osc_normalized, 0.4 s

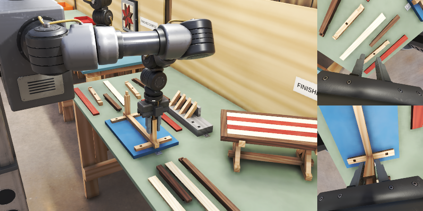R 424 -125 88, 0 0 -100, 100 0 0, 28. L 440 391 209, 0 0 -100, -87 -50 0, 28. Base. Camera -66 -1016 714, 44 77 -46, 87 -49 1

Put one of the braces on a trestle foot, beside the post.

[-0.001, -0.002, 0.194, 0.000, 0.000, 0.000, 0.49, 0.116, -0.188, -0.058, 0.009, -0.052, 0.149, 0.43, 0.000, 0.000, 0.000]
